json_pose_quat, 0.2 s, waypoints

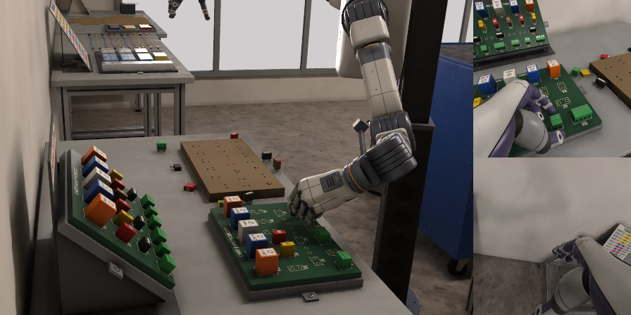R 614 -64 327, 0 0 -100, 100 0 0, 96, tips 15 -12 123, 21 106 124, 4 106 125, -13 107 122, -28 104 102. L 175 718 44, 26 -47 -84, -91 -41 -5, 15, tips 15 -26 124, 16 -68 125, 7 -44 70, -10 -40 62, -21 -39 56. Base. Camera 149 1815 554, 14 -93 -35, -99 -17 4
{"right": {"position": [0.614, -0.064, 0.327], "rotation": [0.000, -0.707, -0.707, 0.000], "gripper": 0.096, "thumb": [0.015, -0.012, 0.123], "index": [0.021, 0.106, 0.124], "middle": [0.004, 0.106, 0.125], "ring": [-0.013, 0.107, 0.122], "little": [-0.028, 0.104, 0.102]}, "left": {"position": [0.175, 0.718, 0.044], "rotation": [0.132, 0.803, -0.526, 0.248], "gripper": 0.015, "thumb": [0.015, -0.026, 0.124], "index": [0.016, -0.068, 0.125], "middle": [0.007, -0.044, 0.070], "ring": [-0.010, -0.040, 0.062], "little": [-0.021, -0.039, 0.056]}, "base": [0.000, 0.000, 0.000]}

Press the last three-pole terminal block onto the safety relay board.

{"right": {"position": [0.614, -0.063, 0.327]}, "left": {"position": [0.176, 0.718, 0.051], "rotation": [0.134, 0.805, -0.522, 0.248], "index": [0.015, -0.068, 0.125], "middle": [0.006, -0.044, 0.073], "ring": [-0.010, -0.041, 0.065], "little": [-0.022, -0.039, 0.058]}}
